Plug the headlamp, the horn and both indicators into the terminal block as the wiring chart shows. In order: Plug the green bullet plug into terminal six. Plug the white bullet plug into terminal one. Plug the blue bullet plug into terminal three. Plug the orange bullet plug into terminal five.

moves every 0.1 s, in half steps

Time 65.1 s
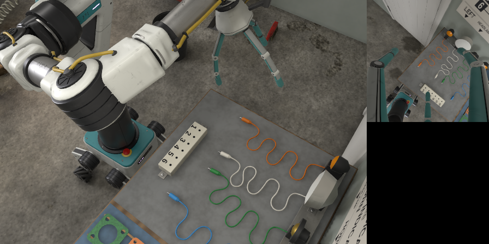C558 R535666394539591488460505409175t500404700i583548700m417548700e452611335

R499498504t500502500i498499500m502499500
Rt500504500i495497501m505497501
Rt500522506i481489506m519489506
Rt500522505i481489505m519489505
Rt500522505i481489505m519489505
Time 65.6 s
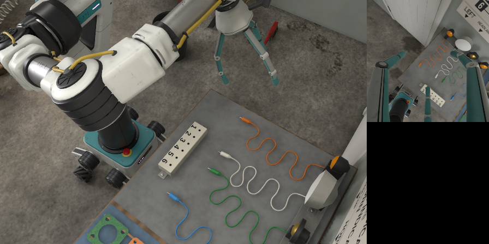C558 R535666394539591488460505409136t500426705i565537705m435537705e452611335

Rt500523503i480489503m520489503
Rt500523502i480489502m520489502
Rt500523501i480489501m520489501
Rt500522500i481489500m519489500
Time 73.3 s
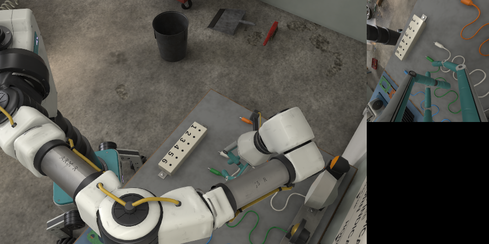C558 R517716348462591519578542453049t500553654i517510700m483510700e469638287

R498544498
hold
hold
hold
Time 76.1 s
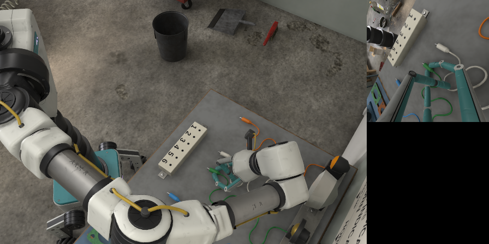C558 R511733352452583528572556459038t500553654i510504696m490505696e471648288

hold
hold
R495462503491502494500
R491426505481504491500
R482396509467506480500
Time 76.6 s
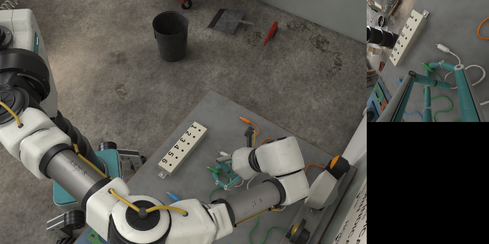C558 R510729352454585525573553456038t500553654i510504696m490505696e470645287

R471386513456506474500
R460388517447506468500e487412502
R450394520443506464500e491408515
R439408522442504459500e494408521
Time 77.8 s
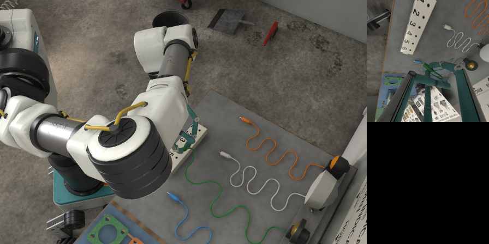C558 R486701355522585453569452446038t500553654i510504696m490505696e473608306

R447532513480504454500e548482630
R454540510481504456500e553502639
R460544509483504458500e551518649
R464548508487506459500e540524663
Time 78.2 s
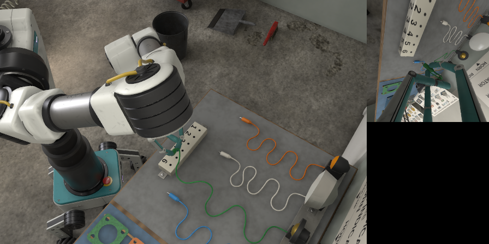C558 R480706356541571443553430452038t500553654i510504696m490505696e481606330

R470552507489506459500e530530674
R475562506490506464500e526554665
R481568507491504470500
R487554504495504481500
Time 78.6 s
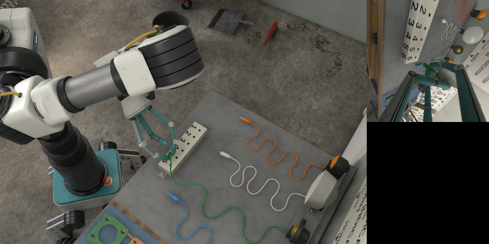C558 R477715356553557437535418455038t500553654i510504696m490505696e486614358

hold
hold
hold
hold
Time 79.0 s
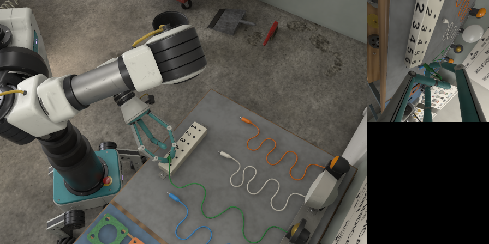C558 R476719356555554436531416456038t500553654i510504696m490505696e488619363

hold
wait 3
R498500502498500498500
R498506502
R498510502497500495500
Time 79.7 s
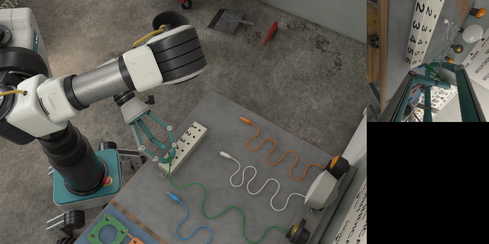C558 R476719356555554436531416456038t500553654i510504696m490505696e488619364

R498514502
R498514502
R497512504
R497512504
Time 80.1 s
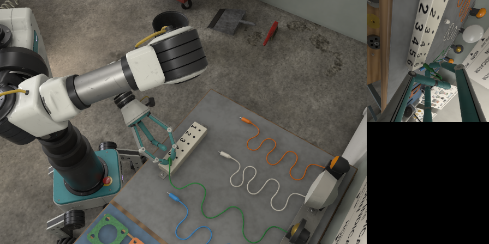C558 R476722356556552436529415457038t500553654i510504696m490505696e488622366

R495510503
R495510503
R498510502
R498510502
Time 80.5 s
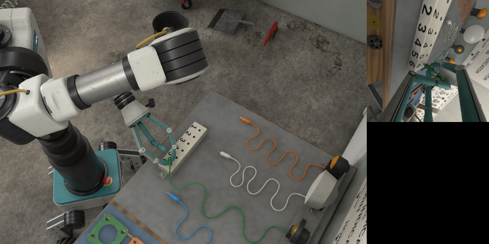C558 R476723357556552435529415457040t500553654i511507697m490508696e488624367

R498510502
R498510502
R498496502
hold
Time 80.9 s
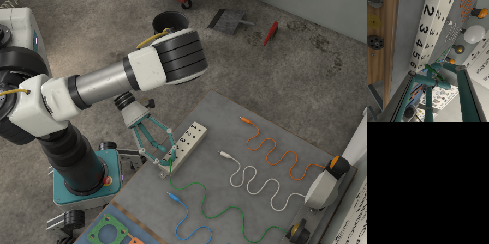C558 R476724357556552435529415457041t500553654i511509697m491510697e489625368

hold
hold
hold
hold
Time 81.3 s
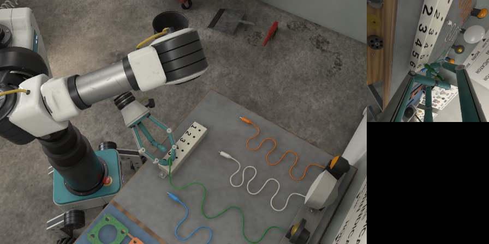C558 R476723357556552435529415457040t500553654i511507697m490508697e488624367

Ri506504500m494503500
Ri510506500m491505500
Ri509506499m490506499
Ri505502501m495503501
Ri498498502m501498502
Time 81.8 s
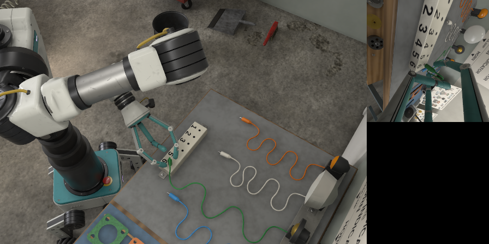C558 R476724357556552436529415457054t500553654i520513696m481514696e488624367

Ri496496503m504496503
Ri496497502
Ri497498501m502498501
hold
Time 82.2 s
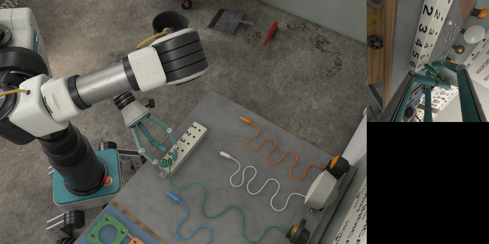C558 R476724357556552436529415457047t500553654i515509699m485510699e489624367

hold
Rm500499500
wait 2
R500484500499500508500
R502472500500498514500
R502472498
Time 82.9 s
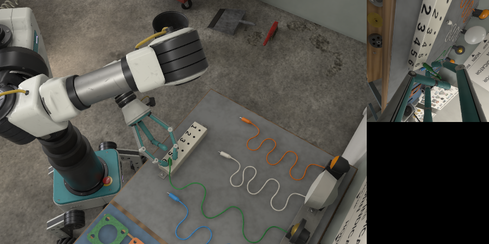C558 R476721356554554436533416457046t500553654i515509699m485509699e488622365

R500482500501500508500
hold
hold
hold
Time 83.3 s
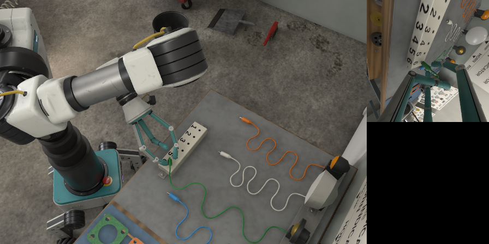C558 R476720356552556436536417457046t500553654i515509699m485509699e488619361

hold
Ri483490493m517490493
hold
Ri483490493m517490493
Ri482492492m518492492
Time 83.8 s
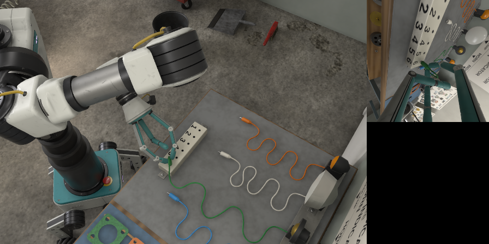C558 R476720356552556436535417457036t500553654i509503697m491503696e488619361

hold
hold
Ri482495493m518494493
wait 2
R498506500
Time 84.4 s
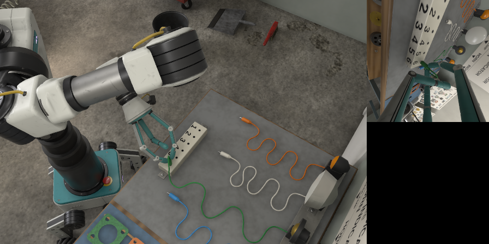C558 R476720356552556436535417457035t500553654i509502696m491502696e488619361

R498510498
R498514498
R500518498
R500520500
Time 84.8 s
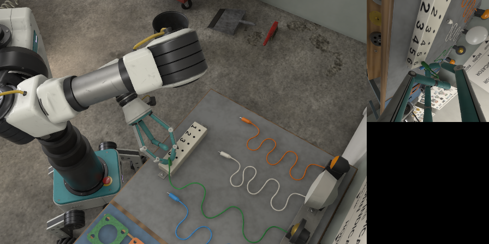C558 R476721356553555435535417457037t500553654i509506696m491506696e488620362

R498520502
R497520504
R498516502
R498514502
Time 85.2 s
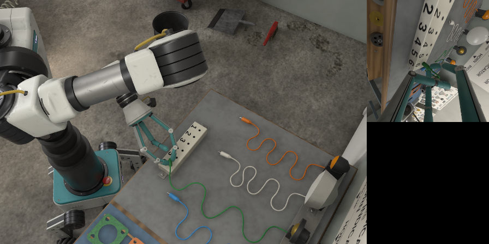C558 R476723356553555435535416457039t500553654i509508697m491508697e488622363

hold
hold
hold
Ri510505500m494504500
Ri509505499m490505500
